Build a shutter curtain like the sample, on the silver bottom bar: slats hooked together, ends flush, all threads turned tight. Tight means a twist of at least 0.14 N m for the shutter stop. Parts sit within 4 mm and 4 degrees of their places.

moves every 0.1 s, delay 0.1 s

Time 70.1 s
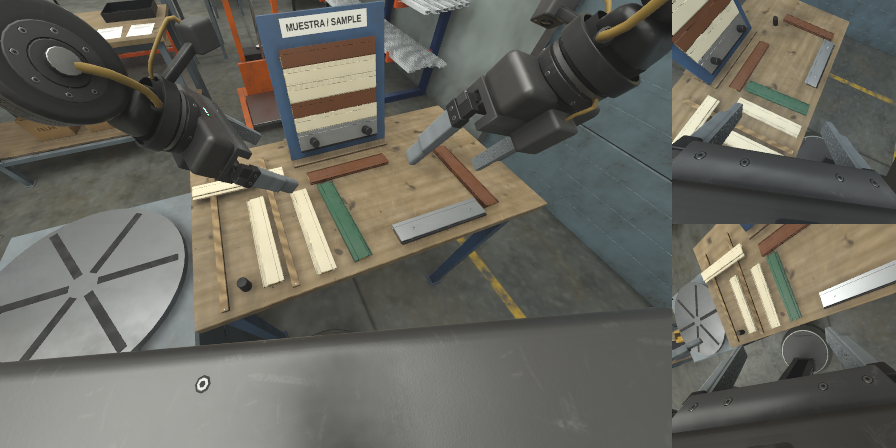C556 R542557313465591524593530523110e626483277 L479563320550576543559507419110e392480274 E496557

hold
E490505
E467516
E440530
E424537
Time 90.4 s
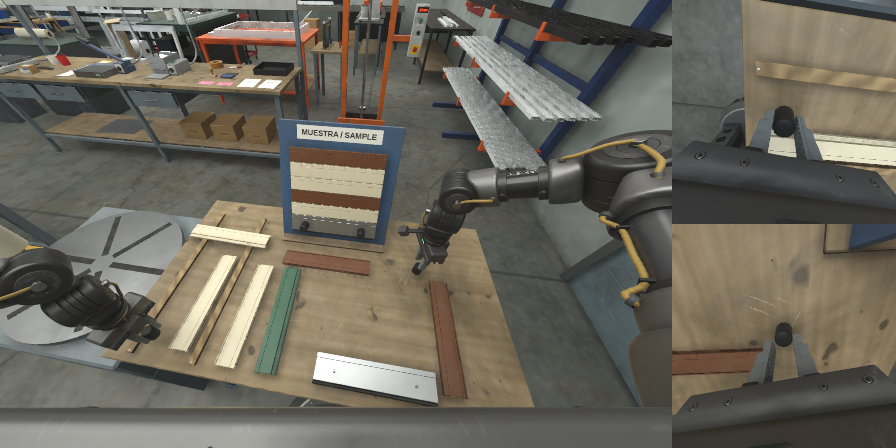C548 R570656348500600500496500600019e613552323 L381662294500600500525500597028e346559256 E500549

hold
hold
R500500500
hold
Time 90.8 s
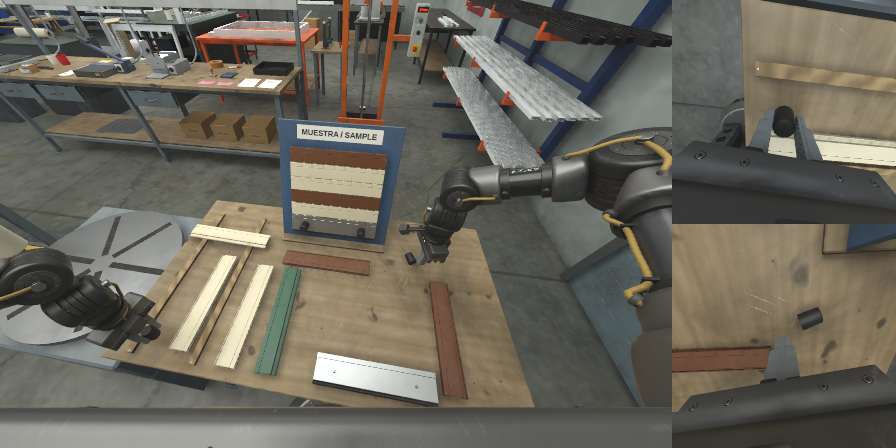C548 R570655348500600500496500600000e614551322 L381662294500600500525500597028e347559256 E500549

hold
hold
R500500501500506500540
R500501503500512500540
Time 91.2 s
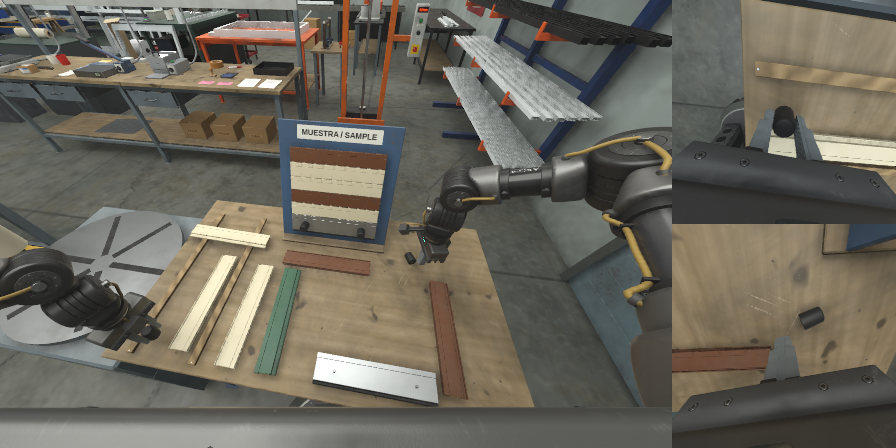C548 R570655348500600500496500600000e614551322 L381662294500600500525500597028e347559256 E500549

R499502506500520500540
R498503508500526500540
R498503509500529500538
R498503510500531500500
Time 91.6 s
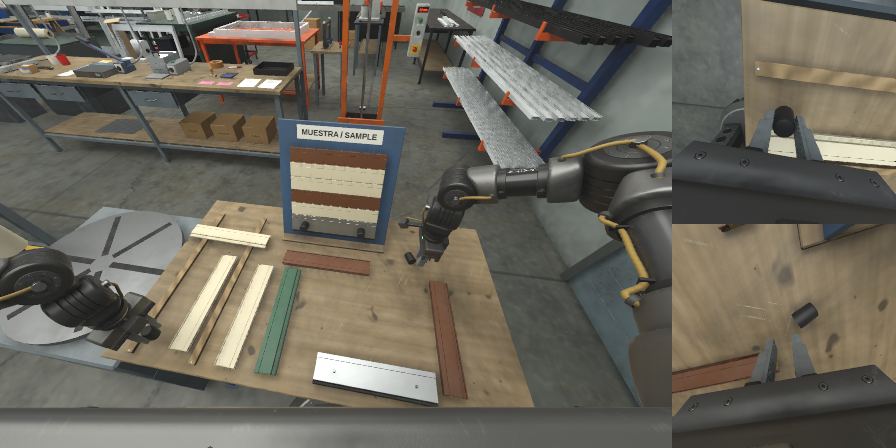C548 R569656349500600500517500599022e613553323 L381662294500600500525500597028e347559256 E500549

R498503510500531500500
R498504509500531500500
R498503510500531500500
R498503510500531499500
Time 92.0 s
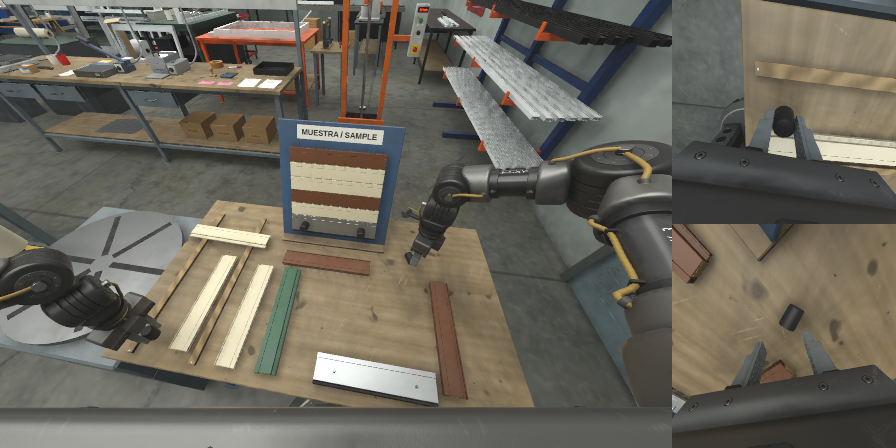C548 R569657353500600500557501582053e611557324 L381662294500600500525500597028e347559256 E500549

R498503509500531499500
R498503509501530500500
R499504509501529500500
R499506508500526500500e493506503
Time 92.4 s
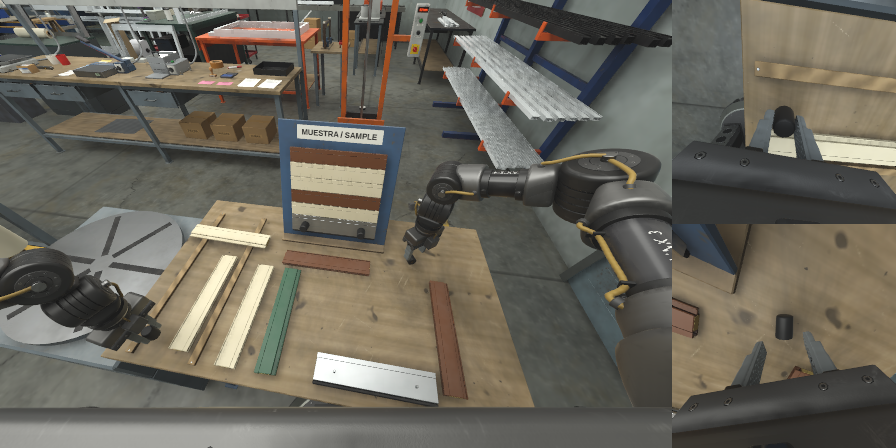C548 R568659357500600500587500549053e609561324 L381662294500600500525500597028e347559256 E500549

R499515505500516500500
R499524502500507500500
R500525500
R500520500500500500460
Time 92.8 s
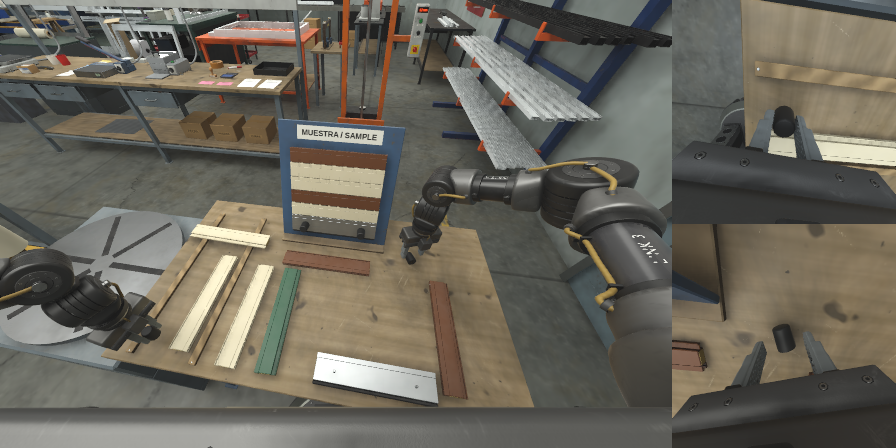C548 R567665360500600500598500520053e606565325 L381662294500600500525500597028e347559256 E500549

R501510500501499500460
R500504500501500500460
hold
R500499500500500500463
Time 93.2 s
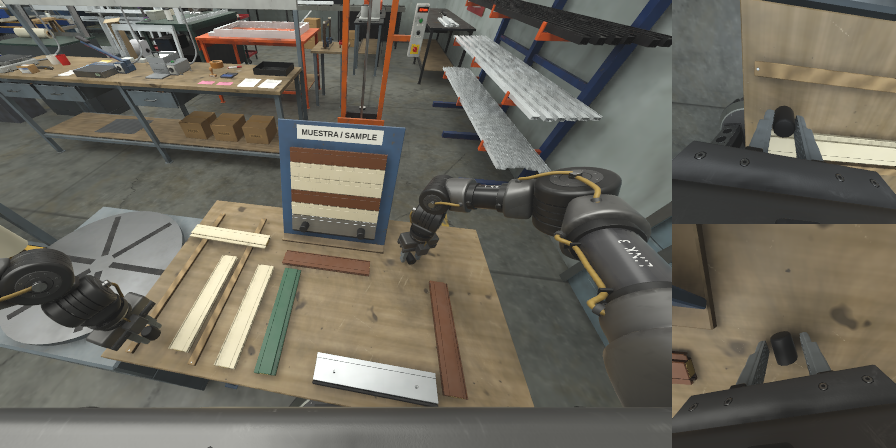C548 R567670360500600500598500520037e605569325 L381662294500600500525500597028e347559256 E500549

hold
R500498499
R499491496500501500500
R497482491500504500500
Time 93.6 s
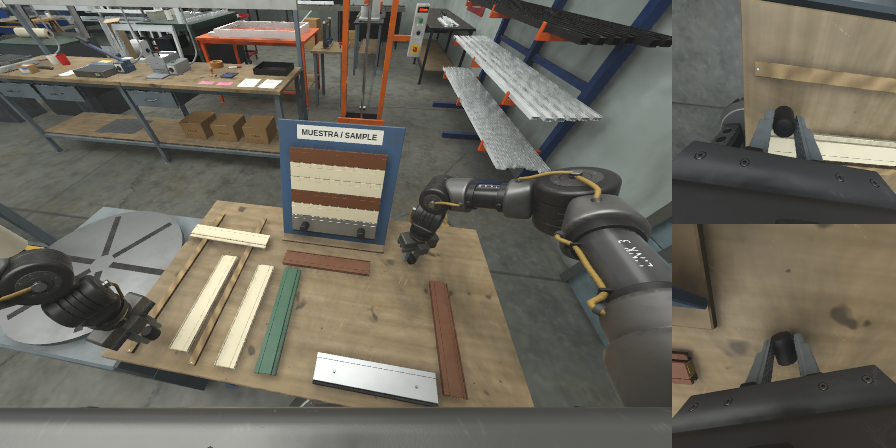C548 R567670360500600500598500520029e605569325 L381662294500600500525500597028e347559256 E500549

R491483477500512500500
R484489460499520500500
R480495450499525500500
R479499447500527500500e504507497
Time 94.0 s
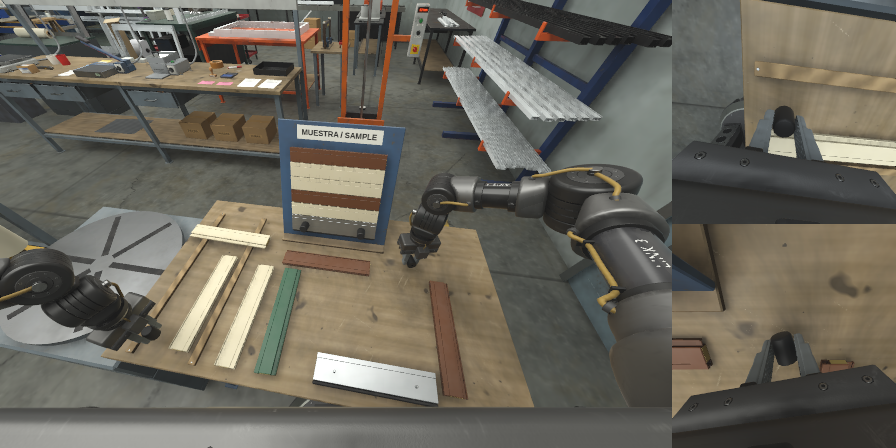C548 R565665354500600501600500508029e610567323 L381662294500600500525500597028e347559256 E500549

R478501446500528500500e498507500
R479501448499527500500e491503504
R483506458499522500500e488505505
R488512470499516500500e489511503
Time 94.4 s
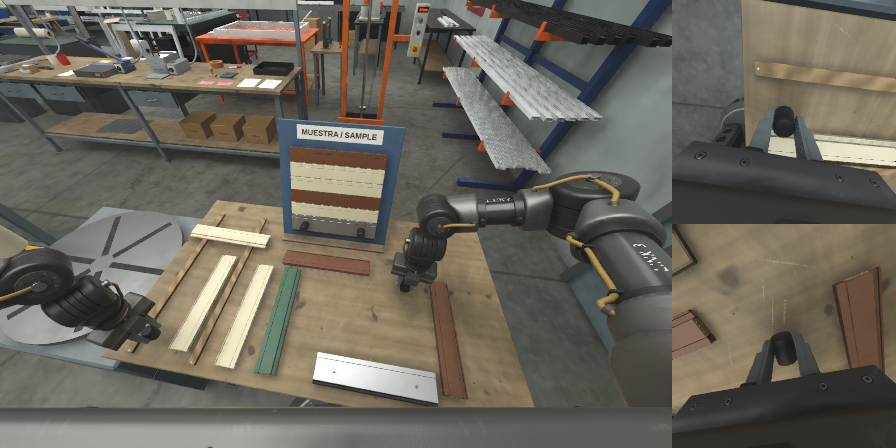C548 R555664329500600501594500466029e609569323 L381662294500600500525500597028e347559256 E500549

R494516483e494514500
R498515494500503500523
R500510500
hold
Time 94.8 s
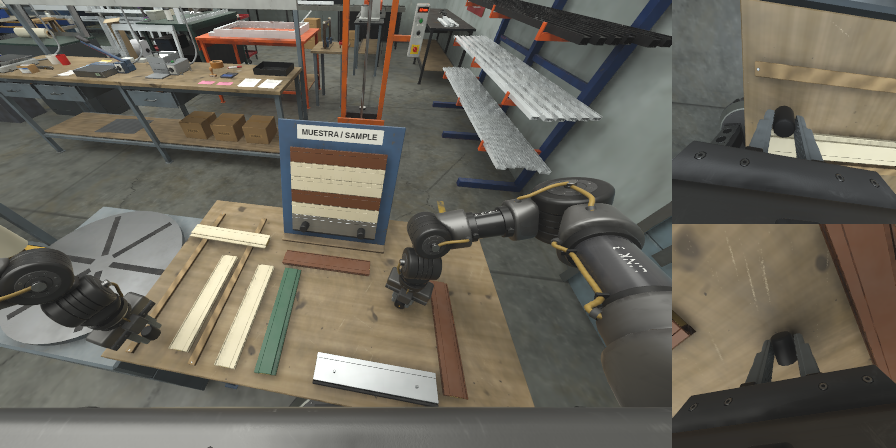C548 R552668321500600500588500453029e606574324 L381662294500600500525500597028e347559256 E500549

R500500500
hold
hold
R501500500498500501500
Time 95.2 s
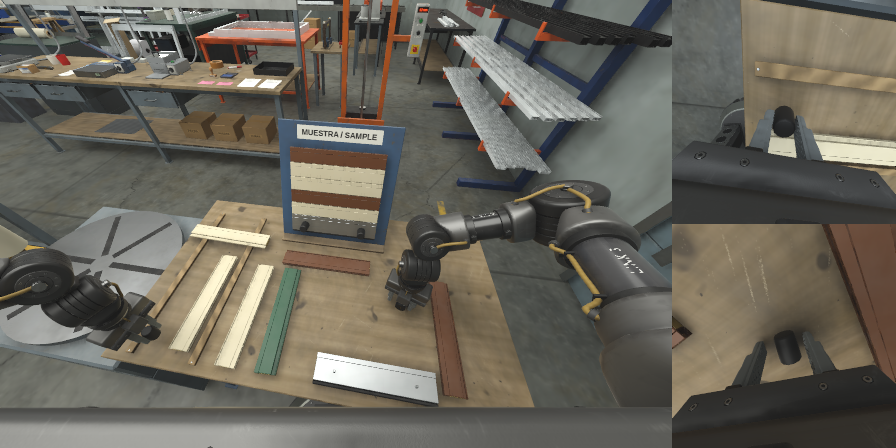C548 R552670321501600500588500453052e606575324 L381662294500600500525500597028e347559256 E500549

R500499499491500505500
R499498499484500509500
R499498499481500511500
R499498499480500512500
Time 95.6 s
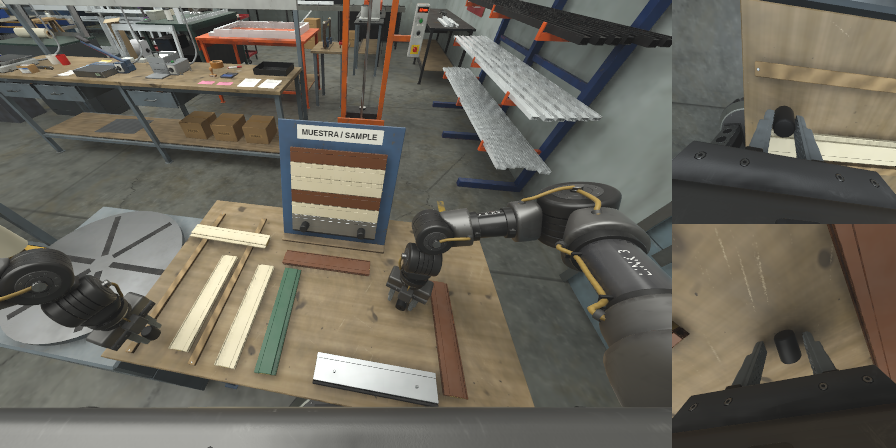C548 R552670320495599489588499453052e610574322 L381662294500600500525500597028e347559256 E500549

R499499498479500512500
R499499498479500512500
R499499498479500512500
R499499498479500512500
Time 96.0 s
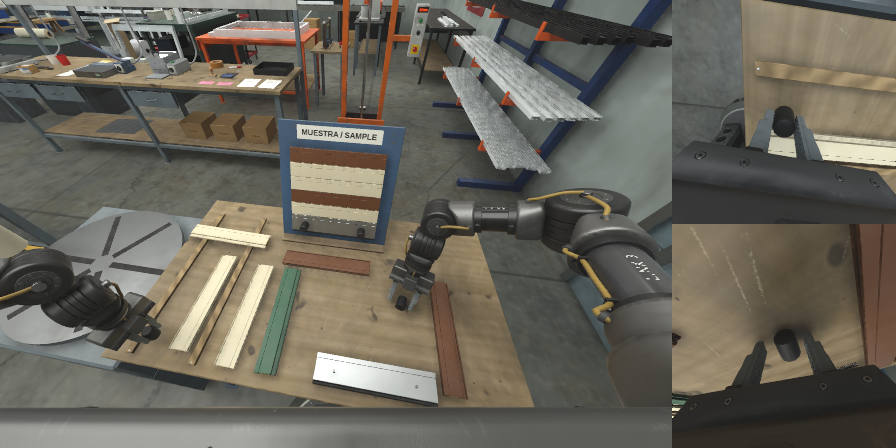C548 R551670320479589460588500453052e612576320 L381662294500600500525500597028e347559256 E500549

R500499498479500511500
R499499498481500511500
R499498499488500507500
R499499499
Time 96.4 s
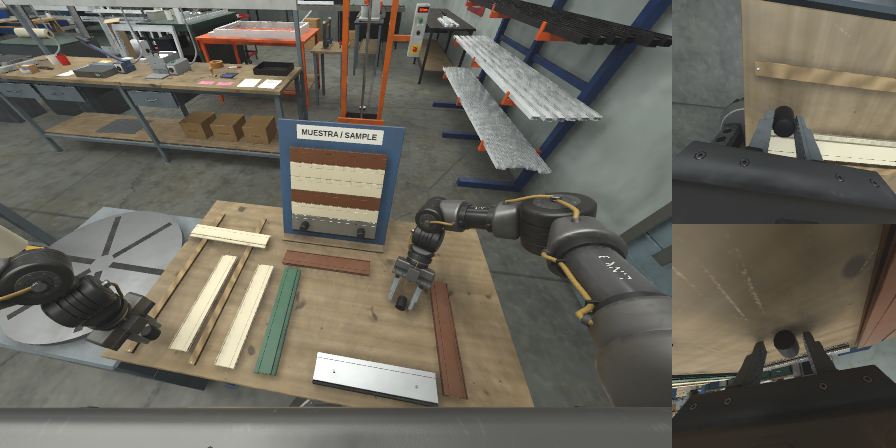C548 R551669319466570437588500453052e603581323 L381662294500600500525500597028e346559256 E500549

R500499500499500500500
R500500499
hold
hold
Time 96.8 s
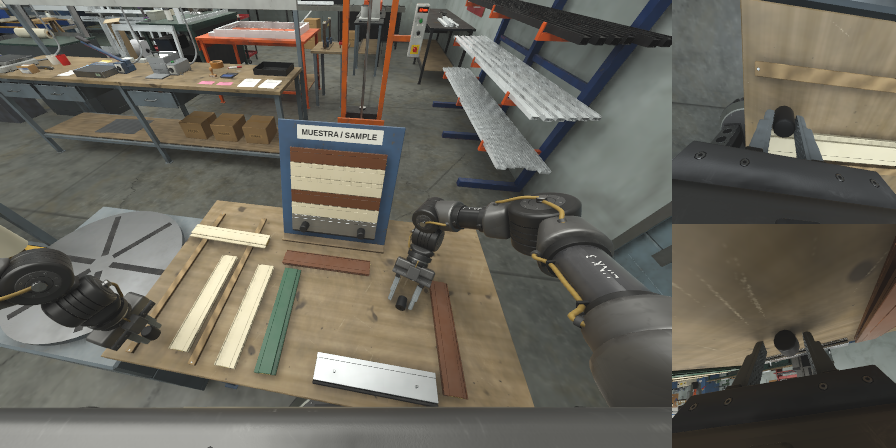C548 R551669319465566434588500453052e601582324 L381662294500600500525500597028e347559256 E500549

R503501499500497500500
R505502497500494500460
R503501498500495500460
R501500499500498500460
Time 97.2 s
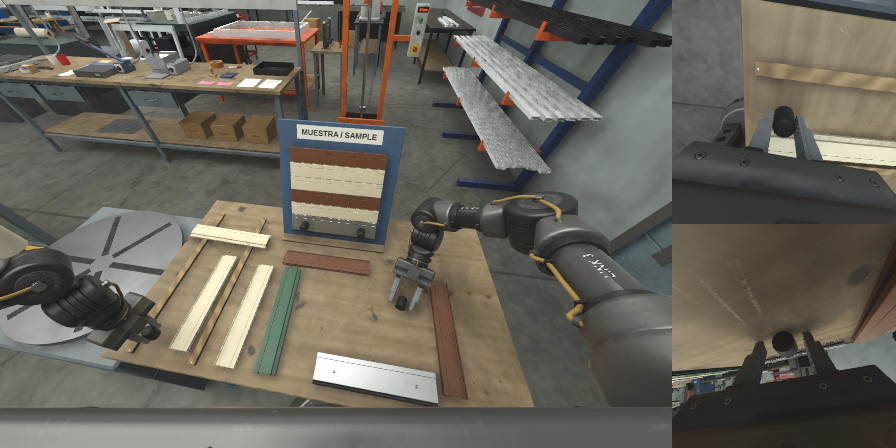C548 R552669319467566432590500456051e599581324 L381662294500600500525500597028e347559256 E500549

R501500500500500500464
hold
hold
R500498500
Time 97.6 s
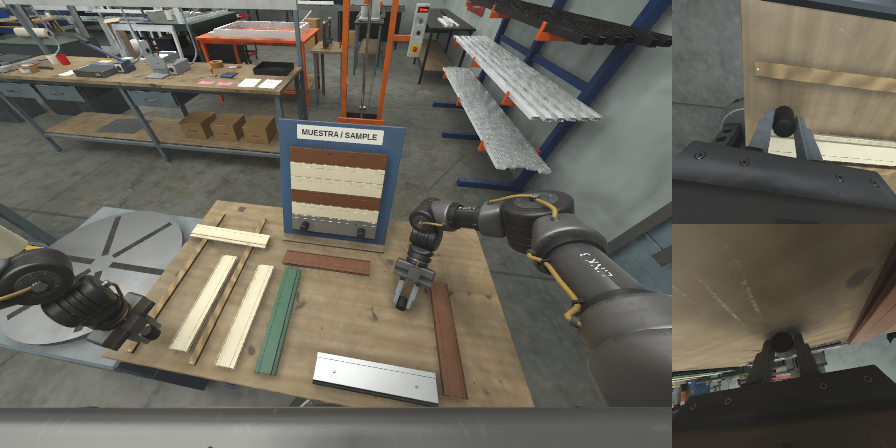C548 R552669318468566432591500458028e599581325 L381662294500600500525500597028e347559256 E500549

R500488500
R500478500503500499500e515478502
R501478501512499494500e527469496
R502484501522500489500e533470493
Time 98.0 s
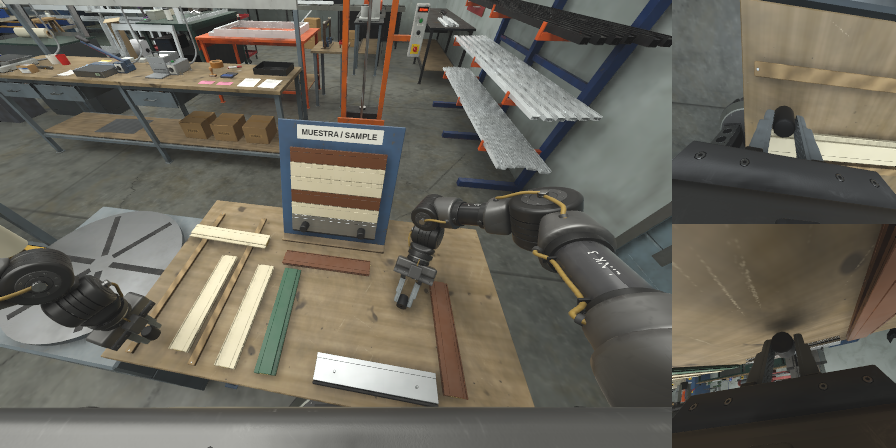C548 R552666318468566432591500458028e602577324 L381662294500600500525500597028e347559256 E500549

R502489503529500486500
R502491505531500486500
R502492506531500486500
R502493506529500486500
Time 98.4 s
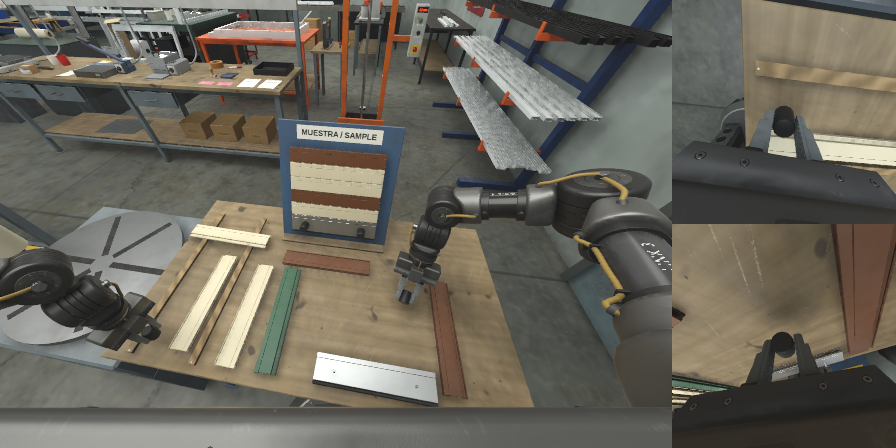C548 R553660320481588457591499458028e613566322 L381662294500600500525500597028e346559256 E500549

R502494505524500488500
R501495504519499491500
R502496504514496495500
R502497503512492498500
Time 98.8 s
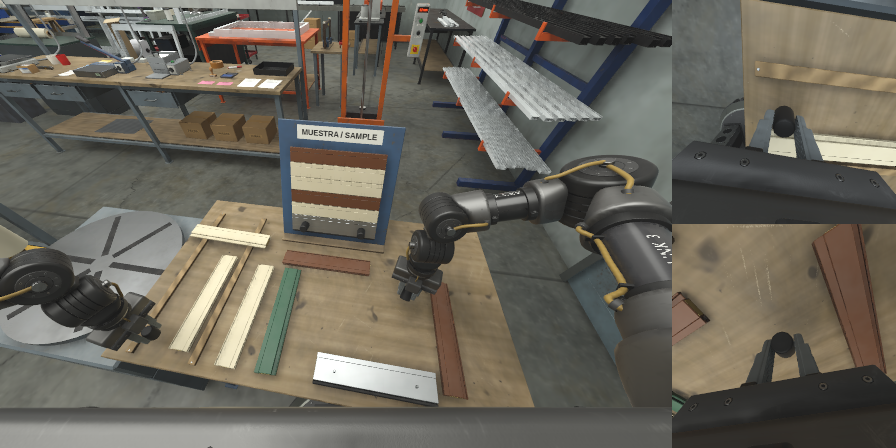C548 R554657322497600494591500458028e610562324 L381662294500600500525500597028e347559256 E500549

R504497504515487499500
R504495504519483498500
R504494505522480498500e496501501
R502493505523480498500e493498505
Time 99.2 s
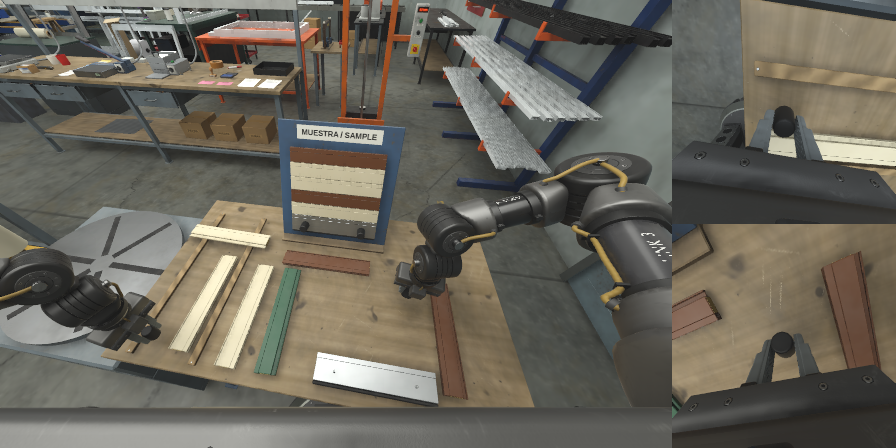C548 R555655324500598519597505475028e608562325 L381662294500600500525500597028e346559256 E500549

R502493506524480499500e495501502
R502492505523480499500e501509498
R502494504517485499500e507514494
R502496502511491499500e508513495
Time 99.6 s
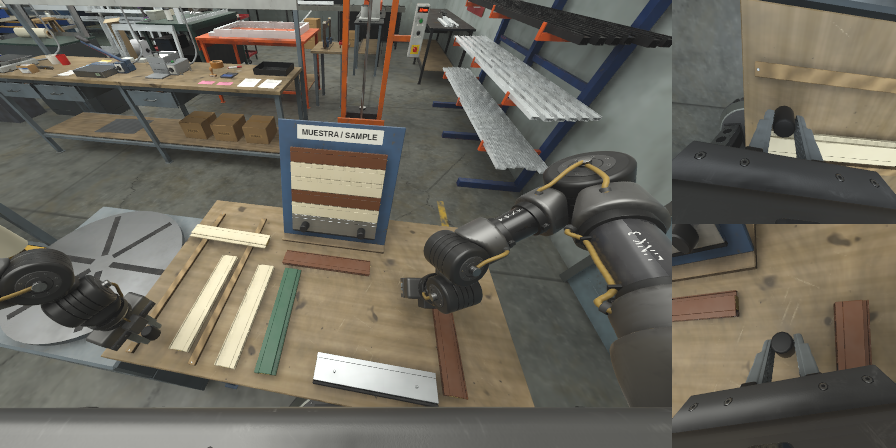C548 R556652326491587549600507506028e607563325 L382662294500600500525500597028e347559256 E500549

R500498501507494500500e514515490
R499498501506494500500e524520483
R494500499506494501500e537539470
R493498499506494502500e549558449
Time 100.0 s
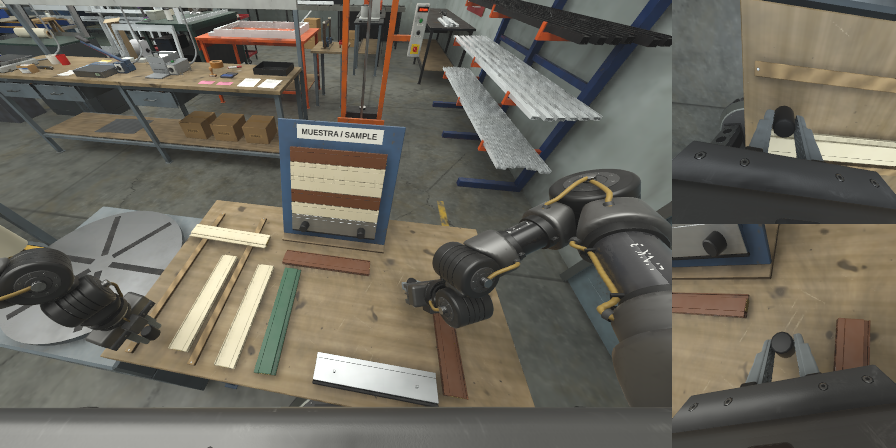C548 R556651326486581557598505517028e613569321 L381662294500600500525500597028e347559256 E500549

R498497500507495501500e550567433
R497496499506495501500e538567428
R497496499505496501500e524563427
R504495502505498499500e516554427
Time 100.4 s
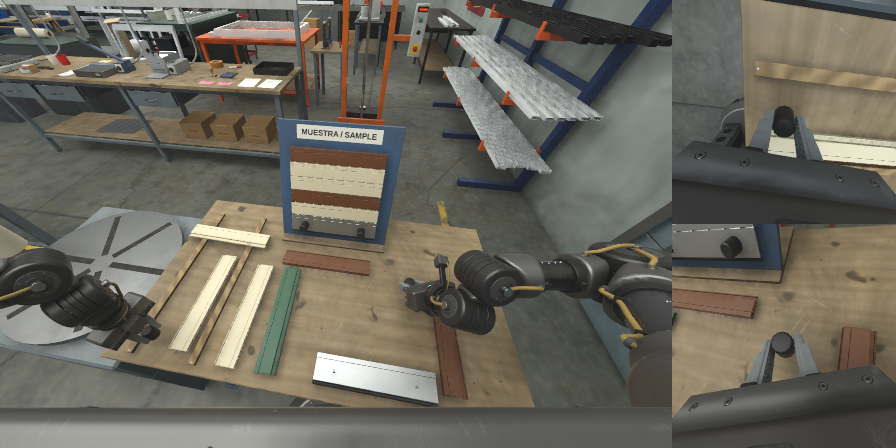C548 R553651326480575563596504526028e631594298 L381661294500600500525500597028e346559256 E500549

R503495502504497499500e506549431
R499495501504497500500e496545437
R503497501504498500500
R507498501503500499500
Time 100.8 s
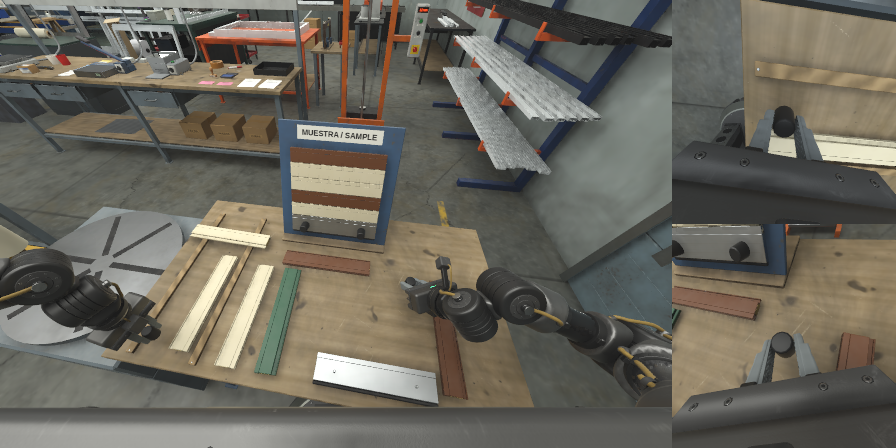C548 R554650327478572565595502531028e635614272 L381662294500600500525500597028e347559256 E500549

R504498500
R500499500501500500500
hold
hold
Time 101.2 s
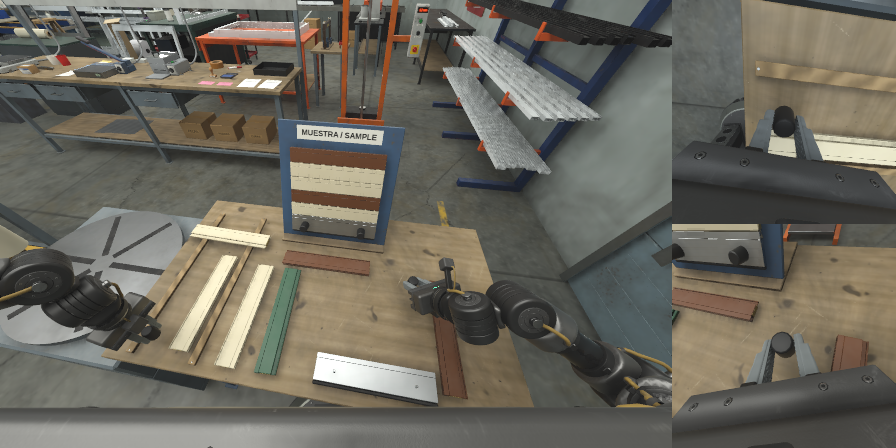C548 R556650327478571567595500531028e633620261 L381662294500600500525500597028e347559256 E500549

hold
B500500509
B500500525
R499500501 L499500499 B500500542
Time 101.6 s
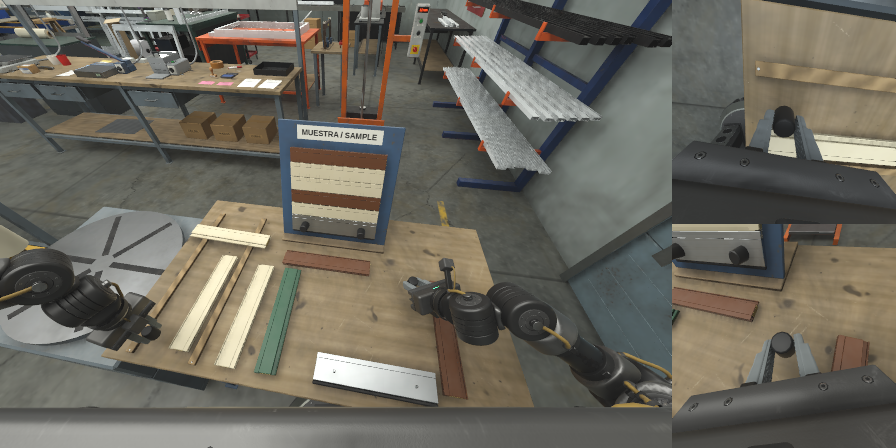C548 R556650327478571567595500531028e633621260 L381662294500600500525500597028e346559256 E500549

B500500549
B500500544
B500500528
B497500510
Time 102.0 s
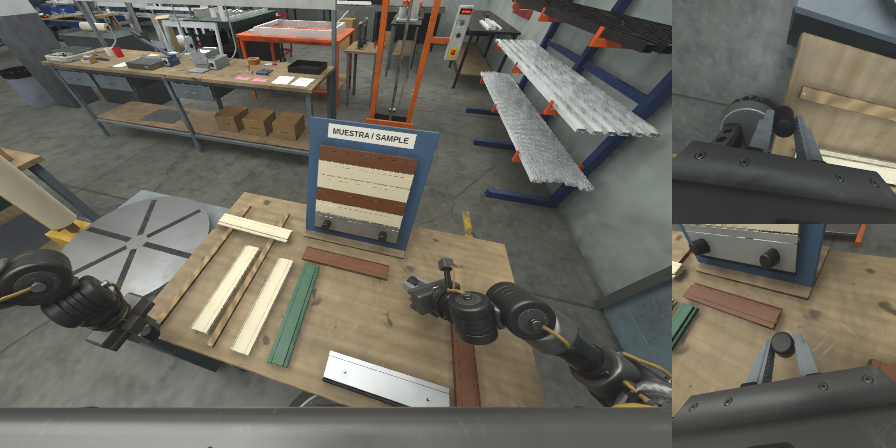C548 R556650327478571567595500531028e633621260 L381662294500600500525500597028e347559256 E500549

R502500500 L502499501 B487500500
B472500498
R500498496 B458500500
B447500500
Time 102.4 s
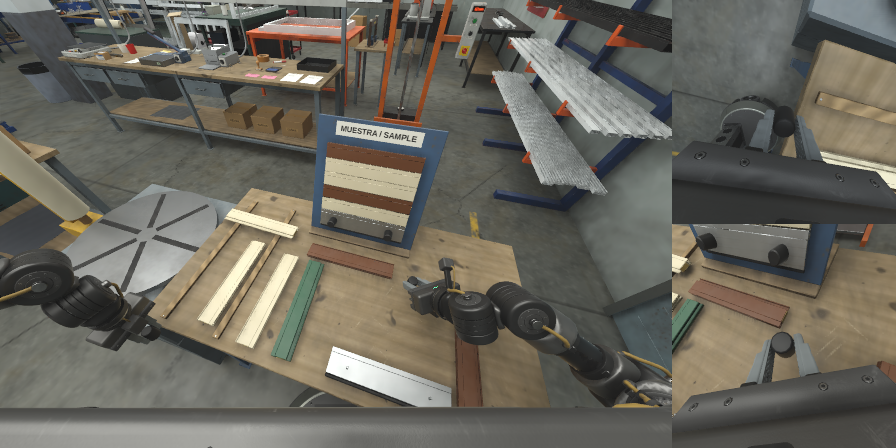C548 R556650326478571567595500531028e633621258 L381662293500600499525501597028e346559254 E500549

B442500500
B440500500
B446500500
L501500503 B453500501
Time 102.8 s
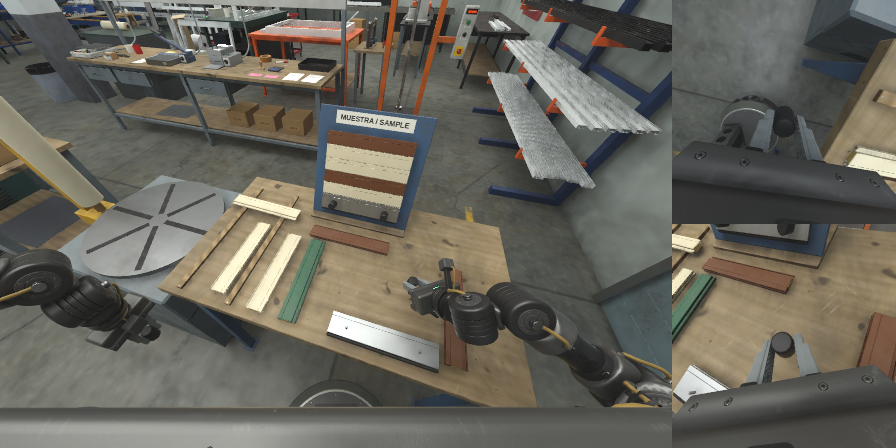C548 R556650328478570568595500531028e633621258 L381662294500600500525500597028e347559254 E500549

B467500500
B482500500
hold
hold
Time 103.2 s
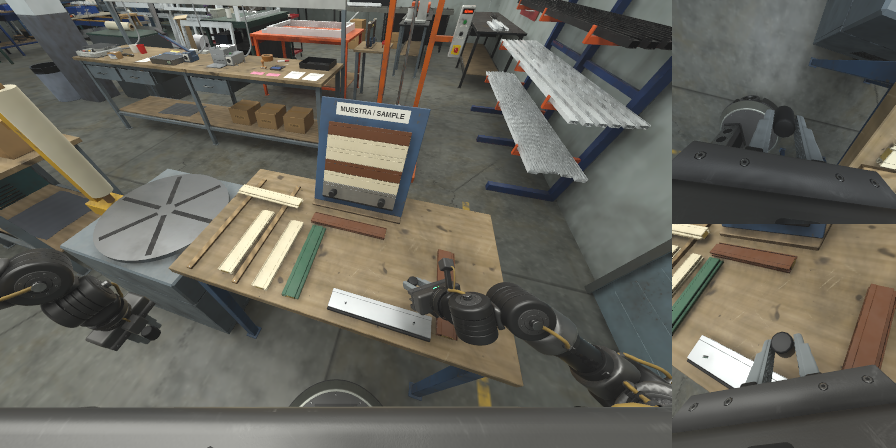C548 R556649328478570568595500531028e633621261 L381662295500600501525499597028e347559257 E500549

hold
hold
hold
R502501492500494500500 L511499500500497500500
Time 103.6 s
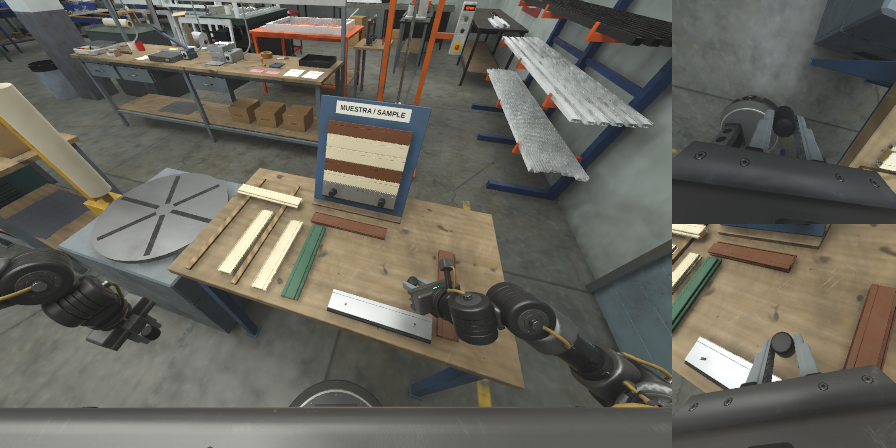C548 R556650327478571567595500531028e633621259 L381662293500600500525500597028e347559255 E500549

R505506487500488500500 L525500505500493500500
R509509480500480500500 L540499510500489500500
R512510473501474500500 L551498511500486500500
R513510468501470500500 L557498510500485500500
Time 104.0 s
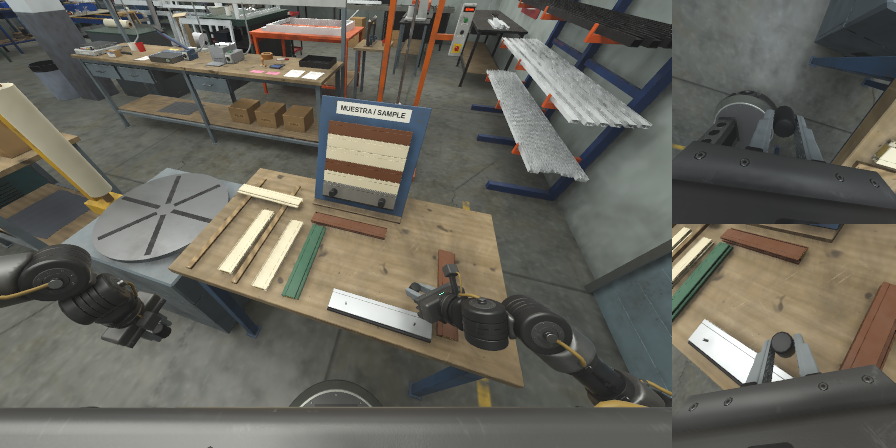C548 R558652322468571563589500546028e636621247 L391662296500600500516500599028e349560264 E500549

R513511466501470500500 L558499510500484500500e533506563
R512512466500470500500 L558499512500483499500e541505563
R512511468500471501500 L558499512499483499500
R510509473500476501500 L558500512499483499500
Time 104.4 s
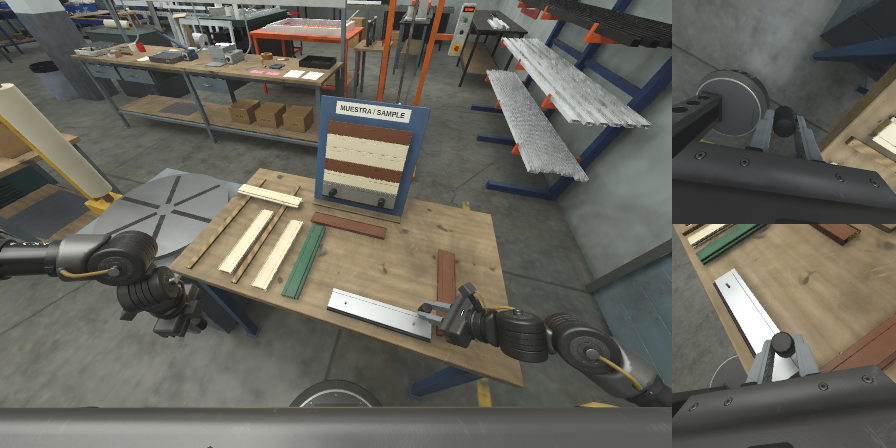C548 R563657309445571545562499578028e647608235 L414661301500600501494499600028e361563290 E500549

R508506480500483500500 L558499511500483500500
R504503489499491500500e503496501 L559499511500483500500
Re500501500 L559499511500483500500e563503543
L557499512500484500500e562502535
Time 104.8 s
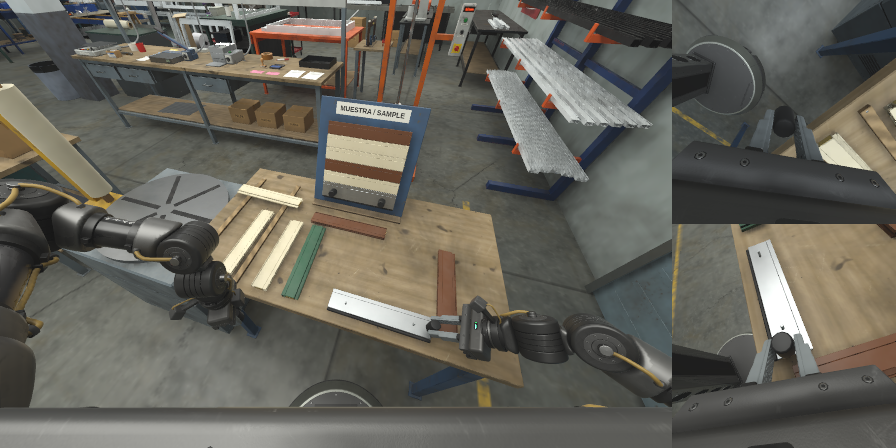C548 R567659300435570529540499592028e652601234 L438661306500600500470500595028e384566312 E500549

R499500500 L557498512500484500500e561502528
L558499511500483499500e561502522
L558499511501483499500e561495519
L559499511501483499500e563489516
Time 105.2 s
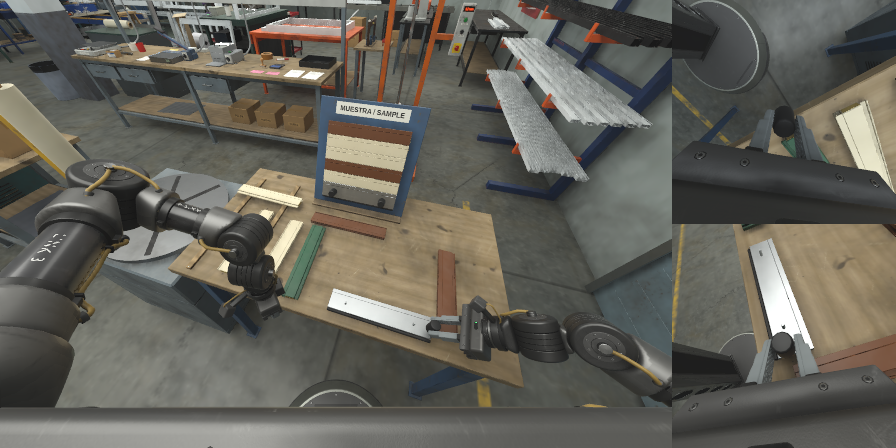C548 R567660300435570528539500592028e651601234 L462661311500600500449500586028e409567325 E500549

L559498512500483500500
L558499512500484500500
L558499511500484500500
L556499511500484499500
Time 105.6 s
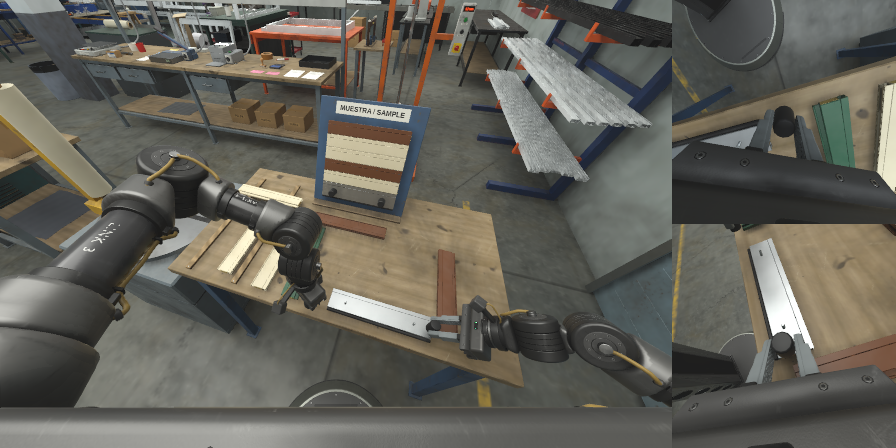C548 R567659300435570528540500592028e651601234 L484660316500600500431500573028e434565331 E500549

L554499510500485499500
L543499509501488500500e539499495
L532499506501491500500
L517499504501495499500
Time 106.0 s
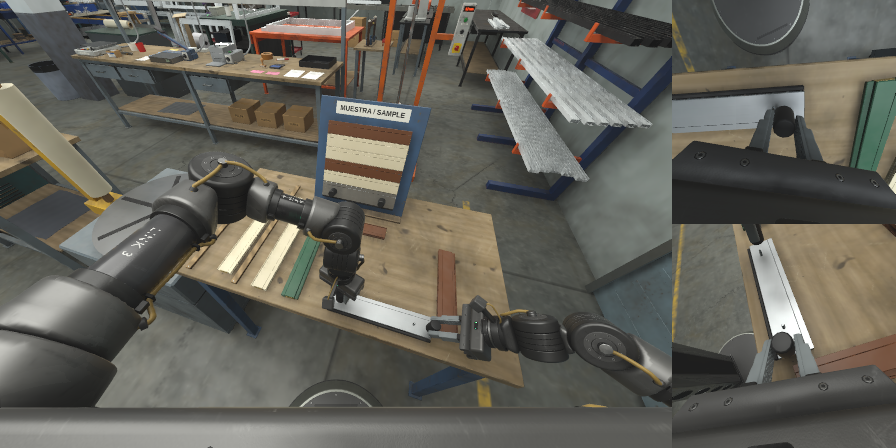C548 R567659300435570528540500592028e651601234 L508660321500600500416500555028e454566329 E500549

L505500501500498499500
L499500500
hold
hold
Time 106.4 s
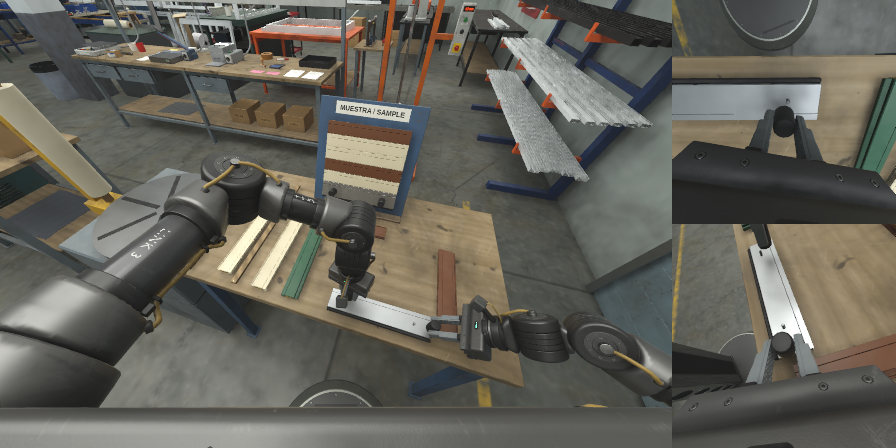C548 R567659300435570528540500592028e652601234 L513660322500600500414500550028e458566329 E500549

R499500501 L499500499
R496500502 L497501497500500501500
R494501502 L495501496
R493500502 L496501496
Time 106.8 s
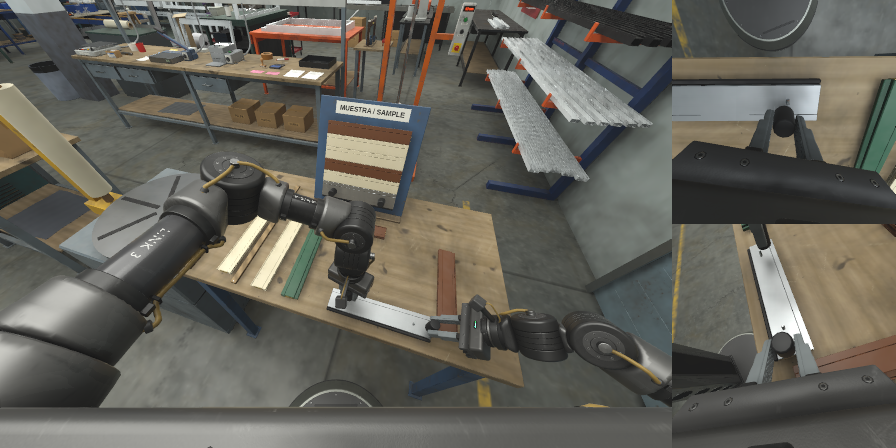C548 R566659301435570528540500592028e651602234 L512660322500600500414500550028e457566329 E500549

R494500503 L496501496
R495500502 L497502496
R495501502 L497502496
R495500502 L497501496
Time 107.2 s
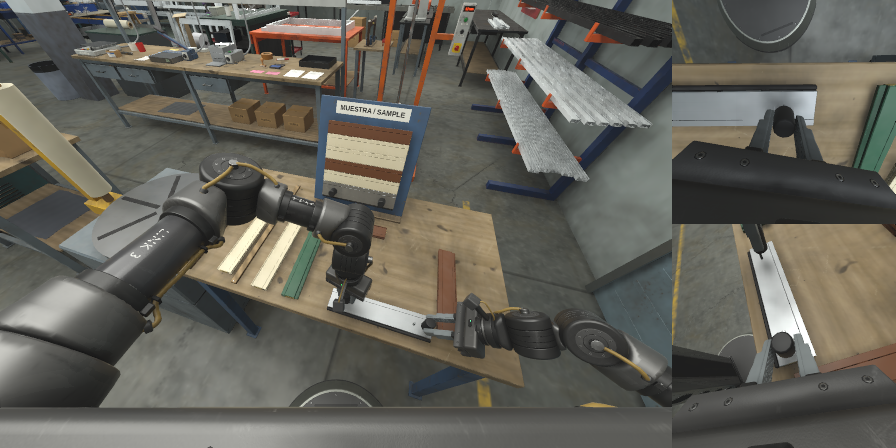C548 R564659302435570528540500592028e650604236 L511660320500600500414500550028e457567329 E500549

R495500503
R494500503 L499500499
R494501503
R495501502
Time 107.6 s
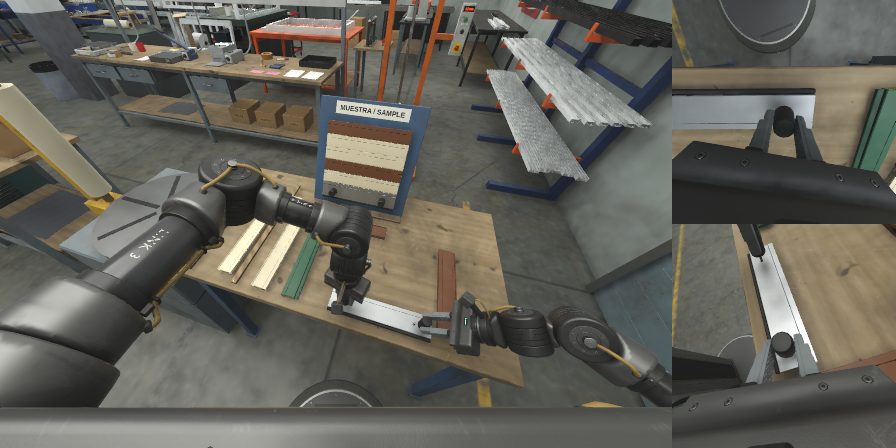C548 R562660303435570528540500592028e648607237 L510661319500600500414500550028e456567329 E500549

R495500502
R495500502
R494500502
R494500502
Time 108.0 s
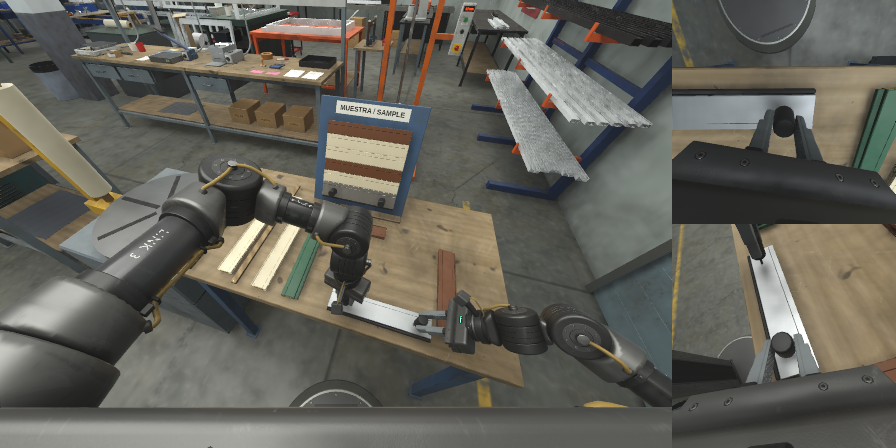C548 R559660304435570528539500592028e647609239 L510661319500600500414500550028e456567329 E500549

R494500503
R495501502
R497503501 L500502500
R499504500 L500504500
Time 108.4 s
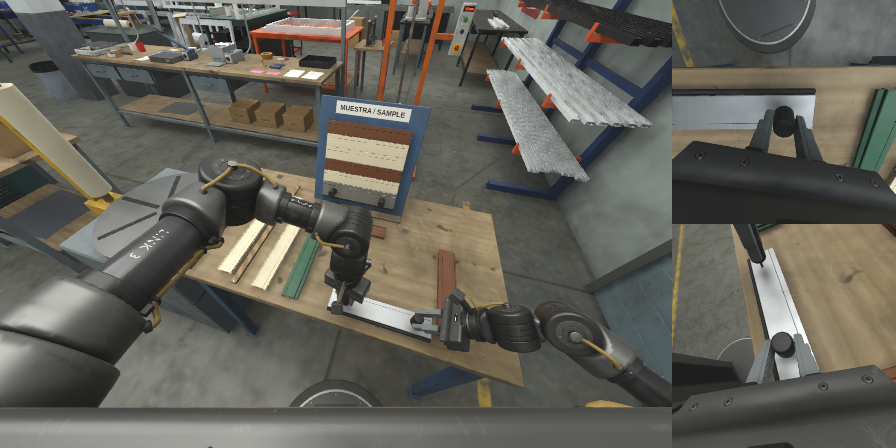C548 R557660305435570528540500592028e645611240 L510661319500600500414500550028e456567329 E500549

R500504500 L499505499
R500504500 L499504500
R500504500 L500504500
R500500500 L500500500
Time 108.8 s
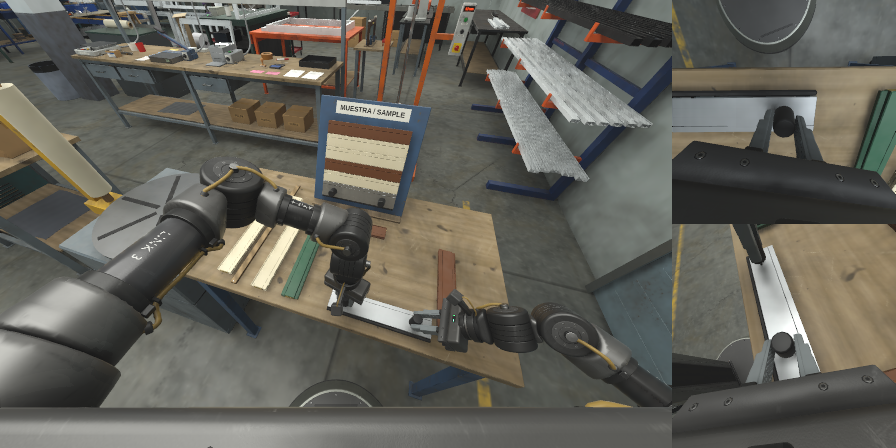C548 R557662305435570528539500592028e644612240 L510662319500600500414500551028e456569329 E500549

hold
hold
hold
hold
hold
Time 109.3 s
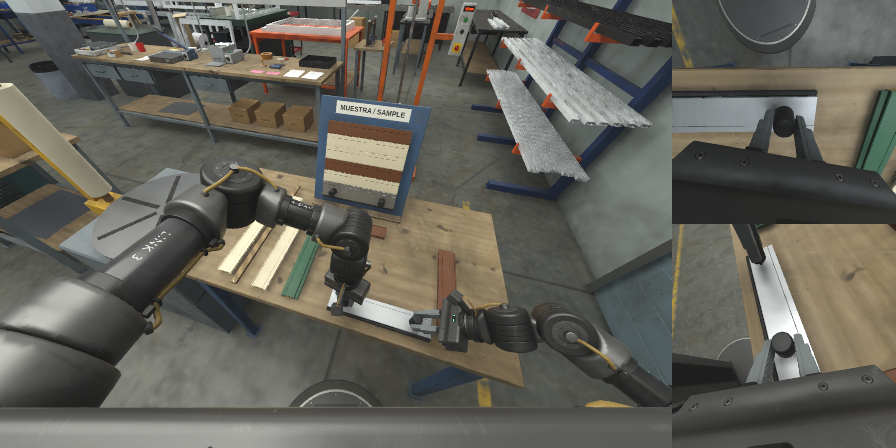C548 R557662305435570528540500592028e644612240 L510662319500600500414500550028e456569329 E500549

hold
R500500501
R501501501
R500501501
R498501500500500499500
L500500501
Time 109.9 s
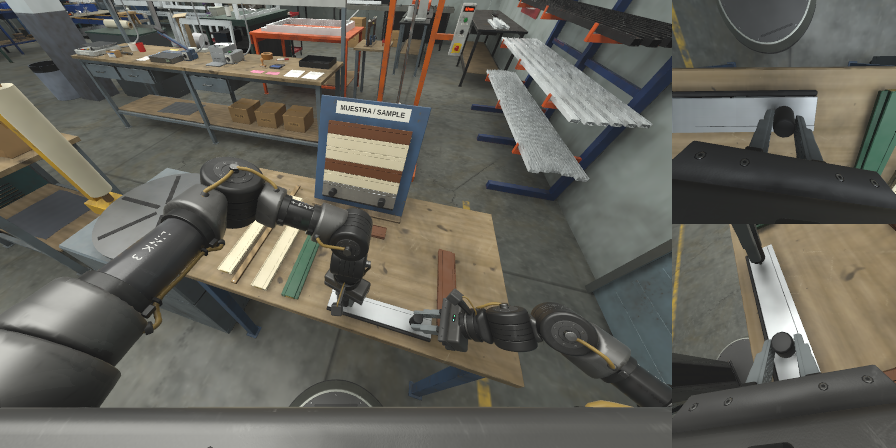C548 R557662305435570528539500592028e644612240 L510662319500600500414500550028e456569329 E500549

R499500498
R501500498
R502500499
R502500501
